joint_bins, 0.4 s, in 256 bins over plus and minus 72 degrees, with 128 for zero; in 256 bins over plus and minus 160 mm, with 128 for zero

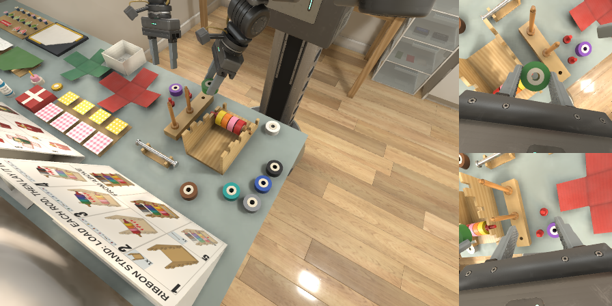R joints 121 40 -119 127 -55 -5 -8, 506 -208 978, 34 22 -91, 8 -98 -21, 66. L joints 111 9 -102 112 -60 -7 -31, 505 -28 987, 32 -32 -89, -71 -70 0, 47. Torso joints 681. Camera 903 304 1437, -45 -29 -84, -58 81 3

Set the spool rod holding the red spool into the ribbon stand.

131 146 124 128 129 127 75 153 128 117 129 118 128 130 129 87 129
